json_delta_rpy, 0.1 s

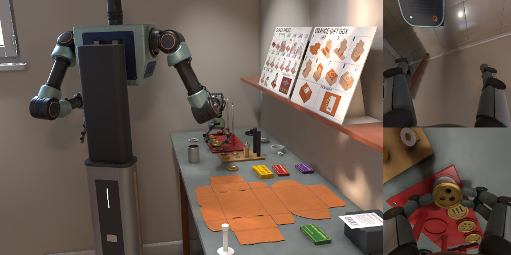R 383 -364 38, 0 0 -100, 4 100 0, 47, tips 0 -33 131, 12 32 131, -12 31 131. L 218 249 82, 14 0 -99, 0 100 0, 126, tips 0 75 145, 12 -74 147, -12 -74 147. Base. Camera -1563 -745 645, 94 25 -25, 25 -97 -4

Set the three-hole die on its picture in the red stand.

{"right": {"position": {"x": -0.7, "y": -1.3, "z": -0.4}, "grip": 0.26}}
